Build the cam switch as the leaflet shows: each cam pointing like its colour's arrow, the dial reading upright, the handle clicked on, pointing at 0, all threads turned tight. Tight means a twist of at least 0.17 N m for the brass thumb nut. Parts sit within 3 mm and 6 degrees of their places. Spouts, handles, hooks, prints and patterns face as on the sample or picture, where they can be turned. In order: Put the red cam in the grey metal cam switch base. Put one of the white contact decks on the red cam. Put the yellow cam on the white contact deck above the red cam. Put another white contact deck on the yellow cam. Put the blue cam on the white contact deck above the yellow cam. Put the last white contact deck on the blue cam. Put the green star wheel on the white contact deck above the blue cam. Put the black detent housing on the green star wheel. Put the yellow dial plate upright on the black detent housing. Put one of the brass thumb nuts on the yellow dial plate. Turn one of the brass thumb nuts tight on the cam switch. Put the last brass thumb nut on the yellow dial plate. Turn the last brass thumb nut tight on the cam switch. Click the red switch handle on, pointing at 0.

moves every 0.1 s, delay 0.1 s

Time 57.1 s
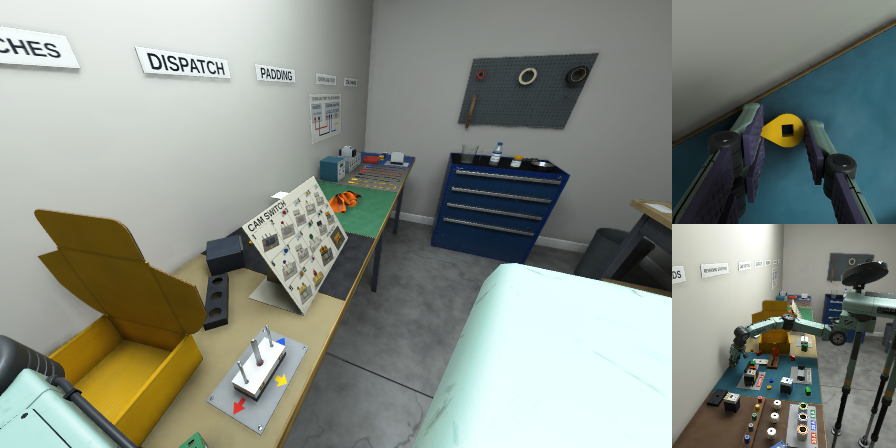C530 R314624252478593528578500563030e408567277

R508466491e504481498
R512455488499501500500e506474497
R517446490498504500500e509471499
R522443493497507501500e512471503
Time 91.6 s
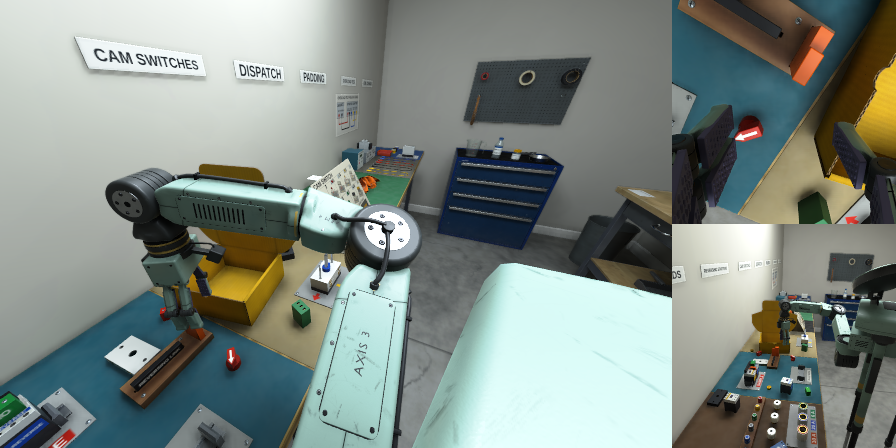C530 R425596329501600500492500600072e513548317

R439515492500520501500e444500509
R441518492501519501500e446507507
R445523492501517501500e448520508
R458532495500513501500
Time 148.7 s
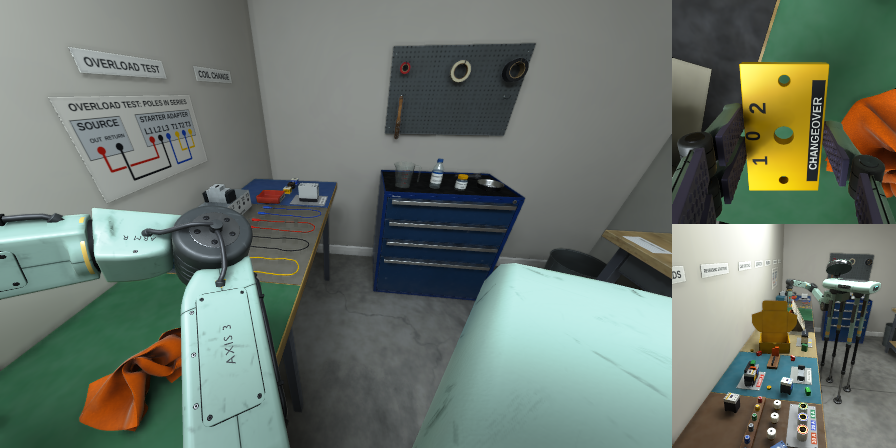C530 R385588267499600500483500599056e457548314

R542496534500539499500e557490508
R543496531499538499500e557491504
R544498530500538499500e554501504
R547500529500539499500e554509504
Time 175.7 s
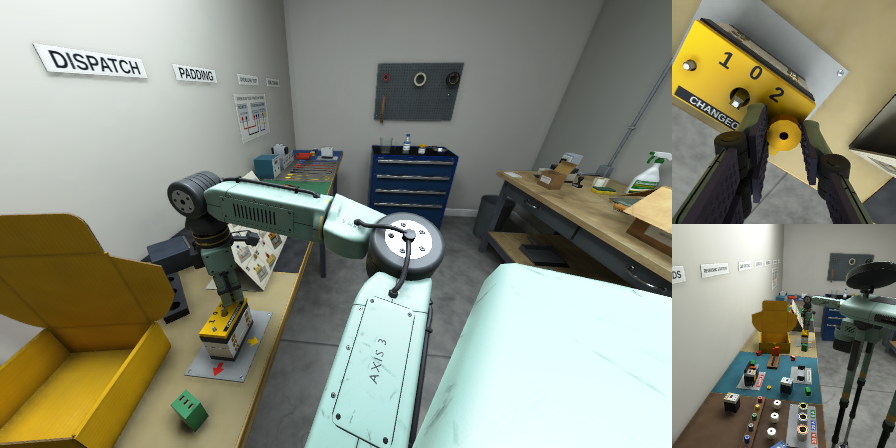C530 R439600343500600500458500591024e523549314

R498500500500553501500e500503501
R498500500500553501500
R498500500500553501500e500502501
R498500501500553500500e500502501
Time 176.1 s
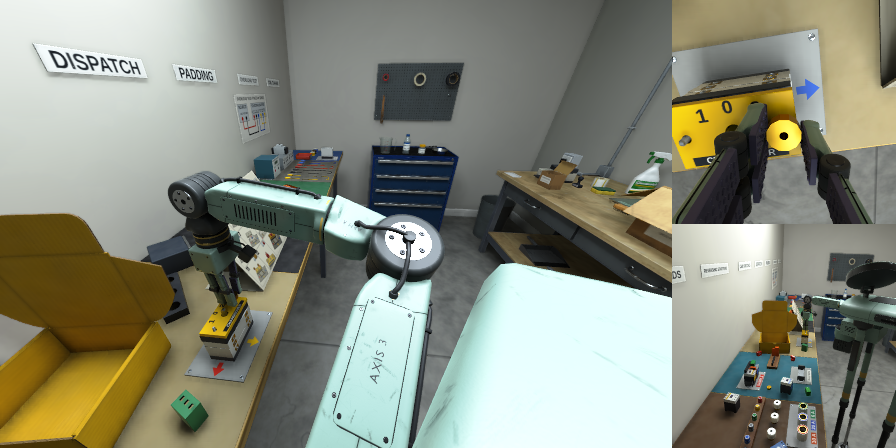C530 R439600343500600500534500594024e523550314

R498500501500551500500
R498500501501552501500e500503501
R499500501501552501500
R499500501501554501500e500503501
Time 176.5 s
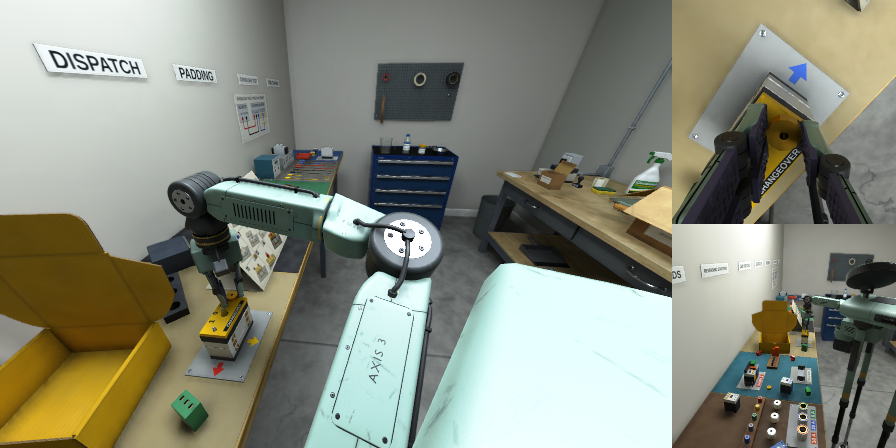C530 R439600343500600500590500543024e523550314

R499499501500552500500
R499499501500552500500e500501501
R499499501501548500500e499503502
R499499501501531500500
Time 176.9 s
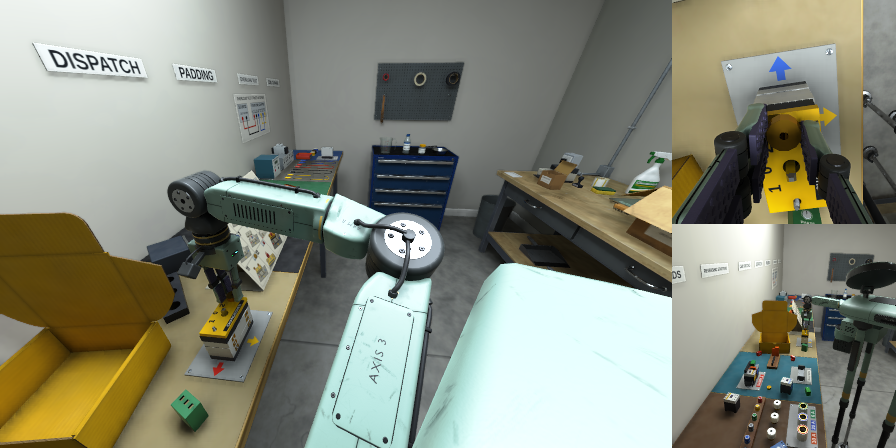C530 R439600343500600499594500466024e523550314

hold
hold
hold
R500499501500478501510
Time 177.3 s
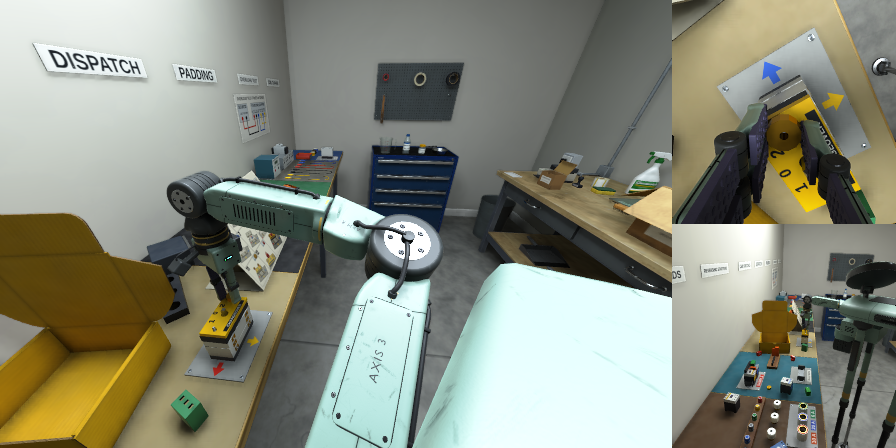C530 R438600343500600500581499442024e523550314

R500499501500456501507e501514506
R499499501500448500500
R499499501501447500500e499515506
R499499501501447501500
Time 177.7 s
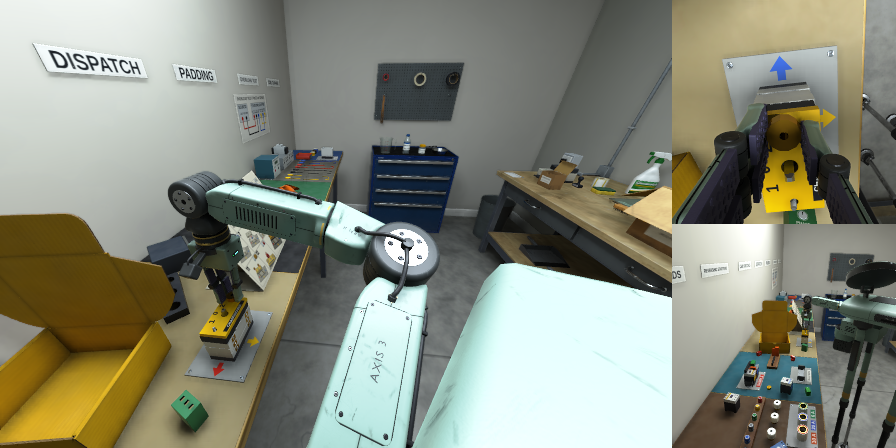C530 R439600343500600499599500489024e523555316

R499500501500446501500e500505502
R500501500500447500500e500498499
R501500500500447500500
R500499500500447500500e499502501
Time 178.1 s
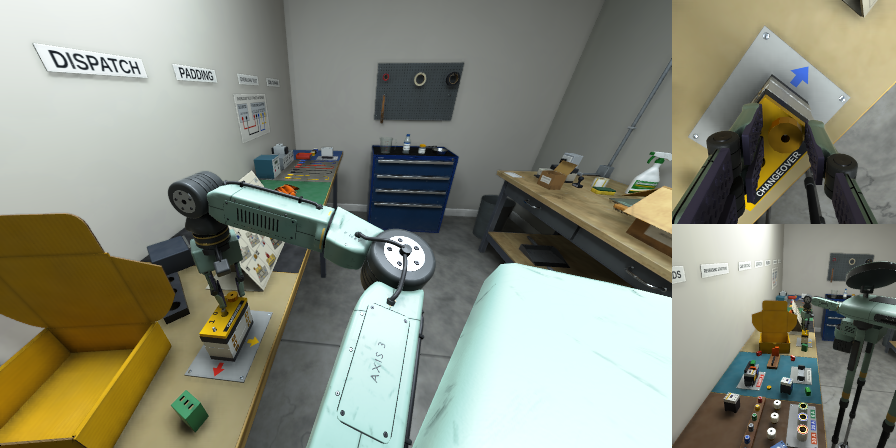C530 R438600343500600500579500562031e523558317

R499500500500447500500e500495499
R500500500501448500500
R500500500500448500500e500498499
R500501500500447499500e501496498
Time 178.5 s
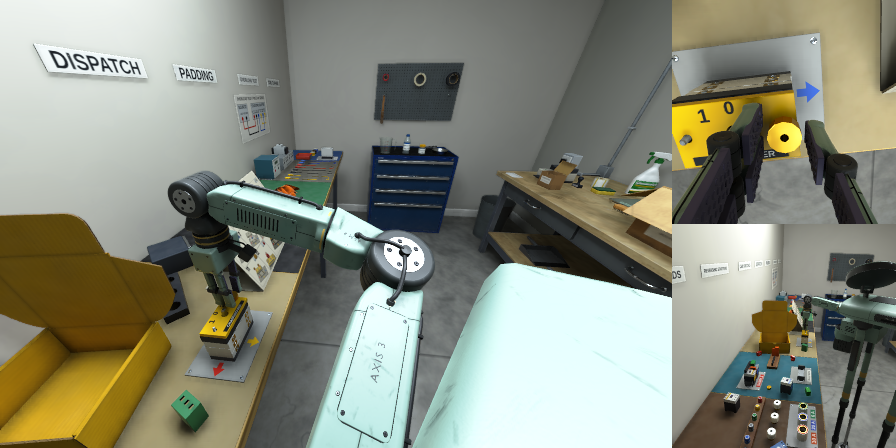C530 R438600343499600500512500599031e523560318

R501499500501448500500e500500500
R500500500500448500500e501498499
R500501500500448500500e500500500
R500500500500446500500e499504502
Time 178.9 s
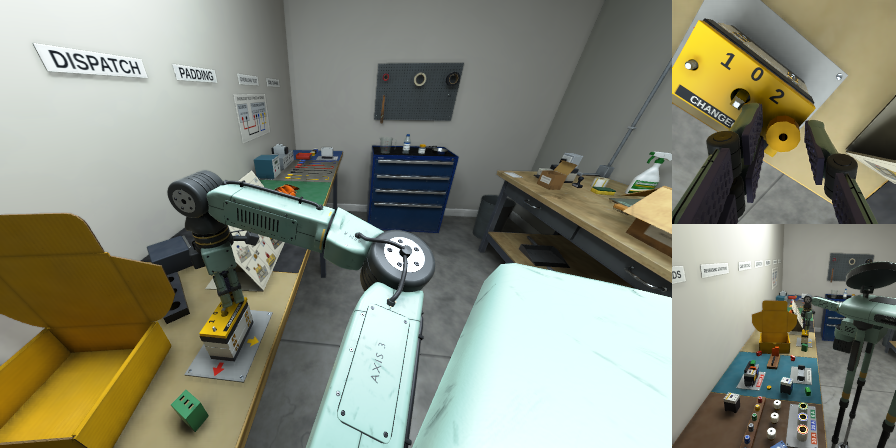C530 R438600343500600500439500579031e523558317

R500499500500447500500e500499500
R500500500500448500500e500500500
R500500500500447500500e501499499
R500500500500447500500e500498499
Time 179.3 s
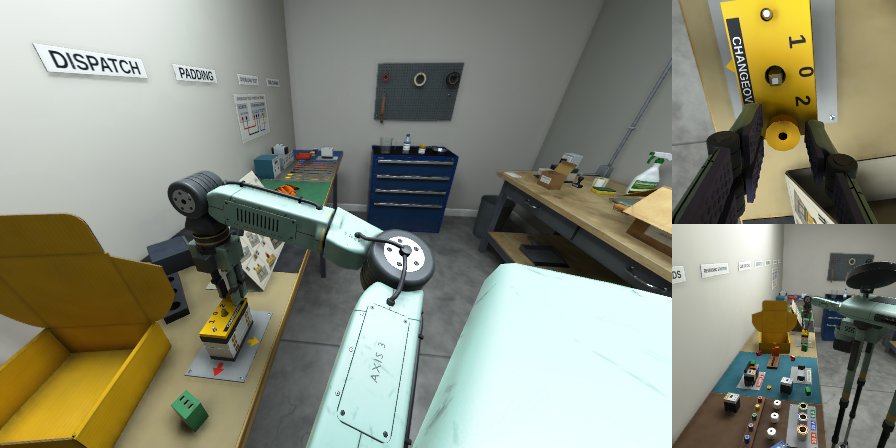C530 R439600343500600500401500512031e523559317

R500500500500448500500e499502501
R500500500500448500500
R500500500500455500489e498513505
R500500500500491500500
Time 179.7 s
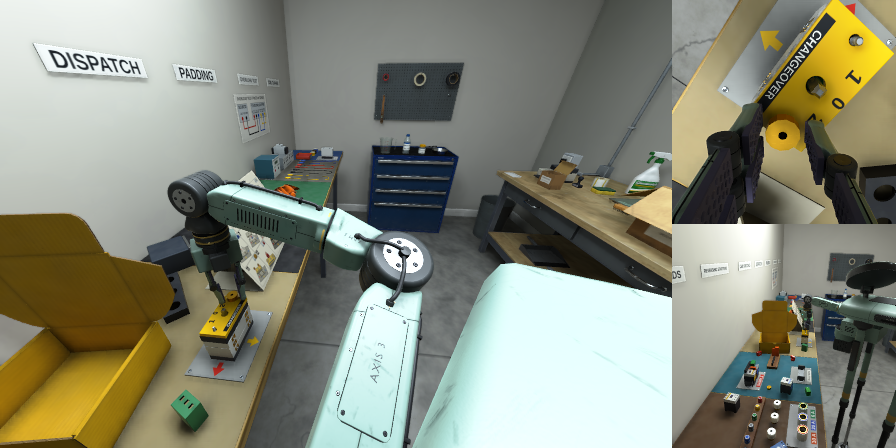C530 R438600343500600500421500439031e522561318

R500500500500530500500e501491497
R500500500500549500500
R500500500500552500500e502484494
R500500499500552500500
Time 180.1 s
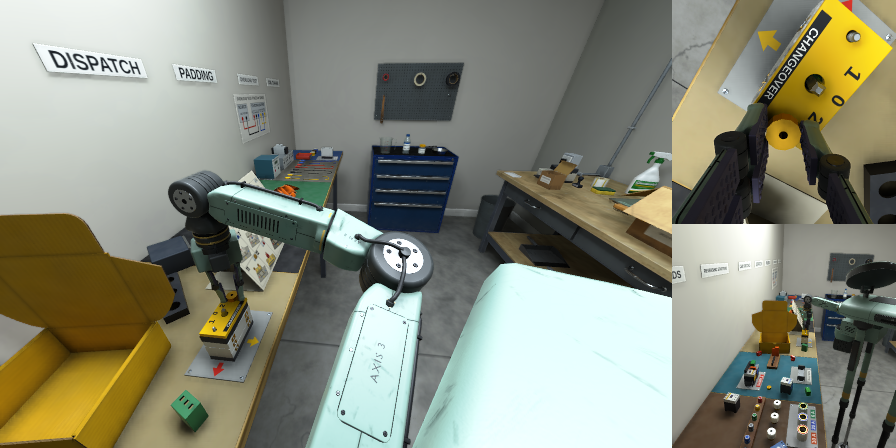C530 R438600344500600500409500459024e523560318

R500500499500552500500e501483493
R500500499500553500500
R499500499500553500500e499482493
R499500499499553500500e499490497
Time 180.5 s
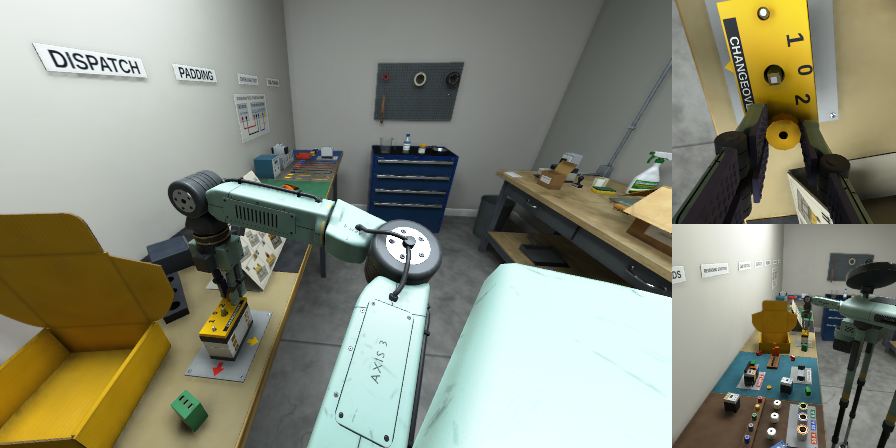C530 R439600344500600500406499534023e523552315

R499500499499551500500e499498500
R499500499500553500500
R499500499500553500500e500502501
R499500500500553501500
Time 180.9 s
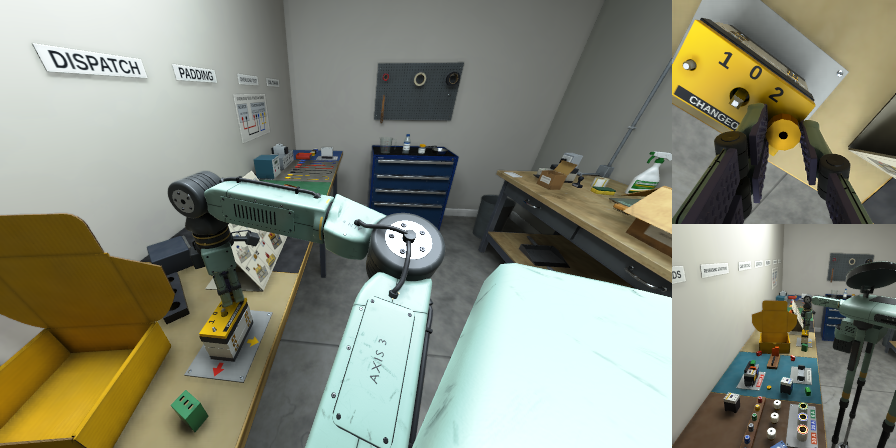C530 R439600343500600500467500595023e523550314

R498500500500552501500e500506502
R498500500500553501500
R498500500500553501500e500500500
R498500500500552501500e500499500
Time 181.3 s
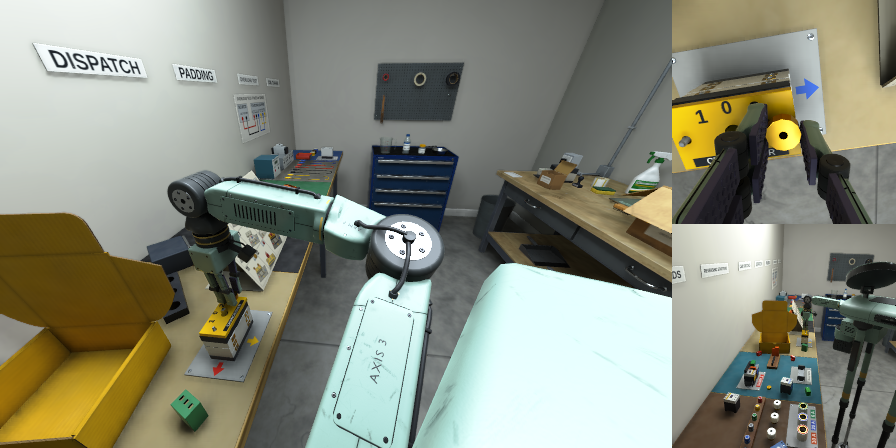C530 R439600343500600500535500594023e523550314

R498500500500551500500e499503502
R498500501500552500500e499503502
R498500501500553501500
R498500501501553501500e501502500
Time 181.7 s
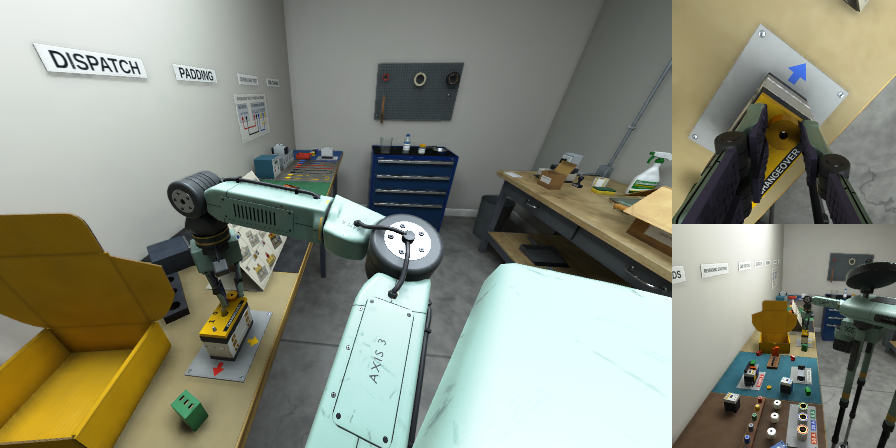C530 R439600343501600499590500543023e523550314

R499500501501553500500
R499500501500553500500e500500500
R499500501501550501500e500501501
R499500501501531501500
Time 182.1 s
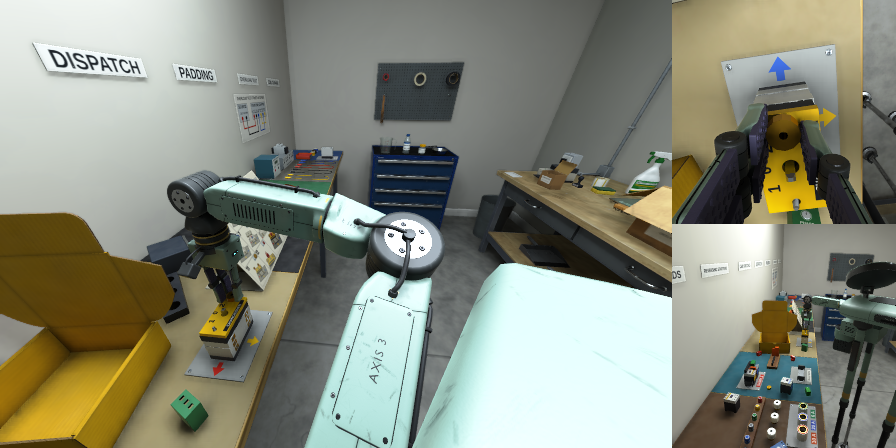C530 R439600343500600499594499466023e523549314

hold
R499500501500502500500
hold
hold
